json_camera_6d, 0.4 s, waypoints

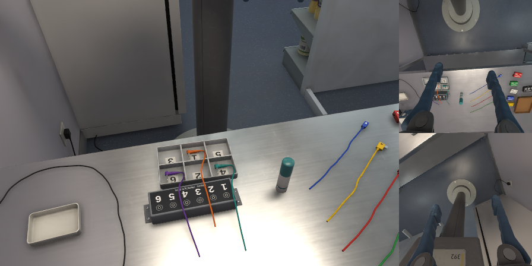R -129 -392 841, 3 70 71, -99 -5 9, 124. L 168 -316 770, 1 68 73, 100 3 -4, 108. Camera 632, -2 -69 -72
{"right": {"position": [-0.129, -0.392, 0.841], "rotation": [-0.099, 0.708, -0.700, -0.995, -0.048, 0.092], "gripper": 0.124}, "left": {"position": [0.168, -0.316, 0.770], "rotation": [0.046, -0.729, 0.683, 0.999, 0.026, -0.039], "gripper": 0.108}}

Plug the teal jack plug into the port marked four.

{"right": {"position": [-0.109, -0.292, 0.828], "rotation": [-0.239, 0.462, -0.854, -0.956, 0.040, 0.290], "gripper": 0.044}, "left": {"position": [0.143, -0.213, 0.752], "rotation": [-0.507, -0.730, 0.458, 0.839, -0.297, 0.456], "gripper": 0.033}}
